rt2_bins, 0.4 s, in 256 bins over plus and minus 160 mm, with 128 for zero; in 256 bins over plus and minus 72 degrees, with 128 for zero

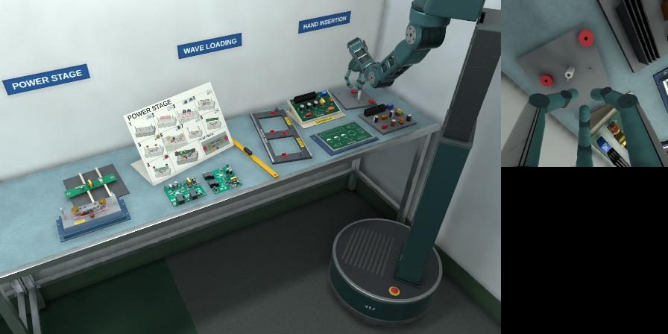R 377 -430 102, 0 1 -100, 20 98 1, 24, tips 0 -20 152, 17 10 153, -18 10 153. Base. Camera -35 1557 1145, 36 -70 -62, -89 -45 -1

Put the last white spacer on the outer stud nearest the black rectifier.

0 114 102 120 128 128 122 214 128 128 128 128 128 128 128 128 128 128 128 128
